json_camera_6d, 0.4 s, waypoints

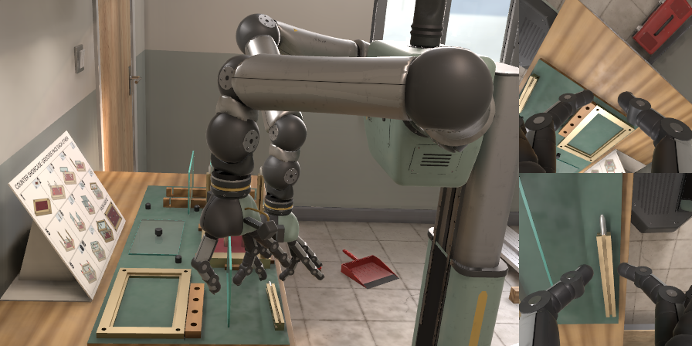R 30 216 1198, -6 95 32, 99 2 12, 26, tips 0 -23 145, 23 103 129, 0 21 147, -23 98 133. L -51 167 873, -5 94 32, -78 16 -60, 26, tips 0 23 145, 23 -102 129, 0 -21 146, -23 -99 132. Base. Camera 656, 5 -95 -32
{"right": {"position": [0.030, 0.216, 1.198], "rotation": [-0.102, -0.322, 0.941, 0.993, 0.025, 0.117], "gripper": 0.026, "thumb": [0.000, -0.023, 0.145], "index": [0.023, 0.103, 0.129], "middle": [0.000, 0.021, 0.147], "ring": [-0.023, 0.098, 0.133]}, "left": {"position": [-0.051, 0.167, 0.873], "rotation": [0.617, 0.287, -0.733, -0.785, 0.161, -0.598], "gripper": 0.026, "thumb": [0.000, 0.023, 0.145], "index": [0.023, -0.102, 0.129], "middle": [0.000, -0.021, 0.146], "ring": [-0.023, -0.099, 0.132]}, "base": [0.000, 0.000, 0.000]}

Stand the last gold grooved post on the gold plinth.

{"right": {"position": [0.028, 0.256, 1.211], "rotation": [-0.102, -0.322, 0.941, 0.993, 0.024, 0.116], "gripper": 0.026, "thumb": [0.000, -0.023, 0.145], "index": [0.023, 0.103, 0.129], "middle": [0.000, 0.021, 0.146], "ring": [-0.023, 0.103, 0.129]}, "left": {"position": [-0.051, 0.167, 0.873], "rotation": [0.617, 0.286, -0.733, -0.785, 0.160, -0.599], "gripper": 0.026, "thumb": [0.000, 0.022, 0.145], "index": [0.023, -0.102, 0.129], "middle": [0.000, -0.022, 0.146], "ring": [-0.023, -0.103, 0.128]}, "base": [0.000, 0.000, 0.000]}
